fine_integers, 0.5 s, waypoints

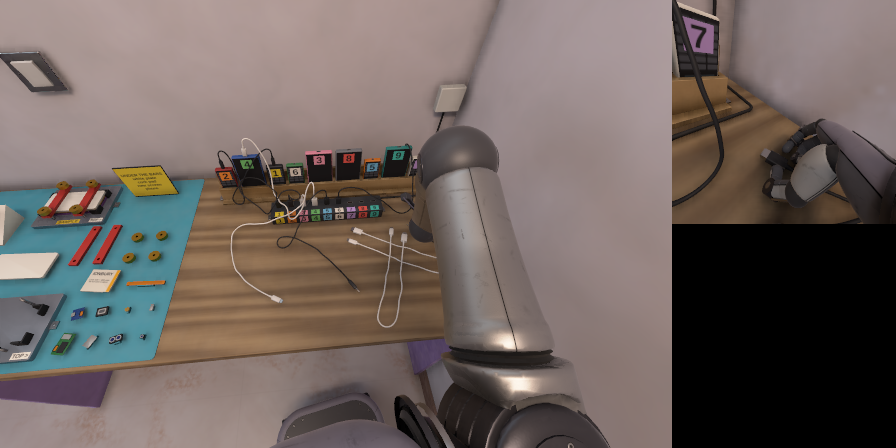R 524 -412 852, 50 -5 -87, 5 -99 9, 12, tips 14 22 90, 14 57 92, 5 37 63, -8 34 56. Base. Head -15 53. Camera 123 -21 1483, 58 -15 -80, -26 -97 0
52450,-41159,85238,29631,1060,7888,1192,1413,2220,9012,1447,5669,9186,534,3674,6270,-842,3376,5562,0,0,0,-2616,9249

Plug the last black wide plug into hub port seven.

52459,-41204,84737,29620,1059,7921,709,1454,2674,9048,1447,5169,9186,533,3677,6282,-844,3337,5515,1,1,0,-2618,9249
